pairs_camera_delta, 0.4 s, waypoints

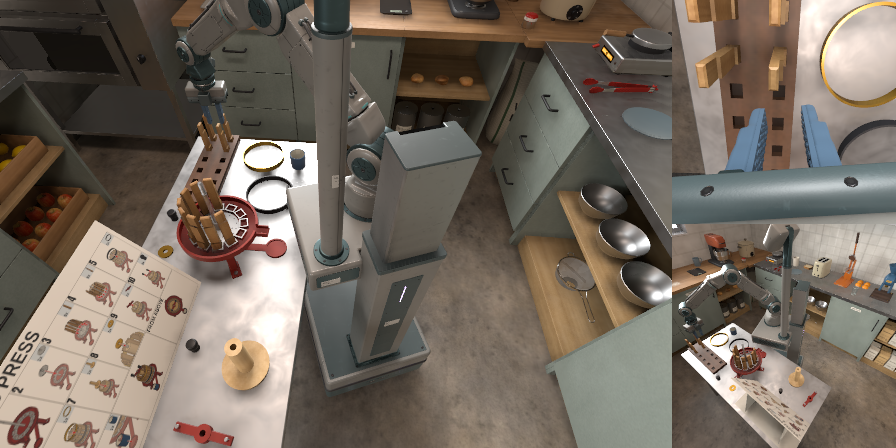R -390 -340 1093, -1 61 79, 100 -3 4, 28. Base. Camera 840, 1 -61 -80

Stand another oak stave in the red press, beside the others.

position x=-9 y=+11 z=+53 rotation rx=+0.2 ry=+4.3 rz=+6.0 | base forward=+0 left=+0 turn_left=+0.0
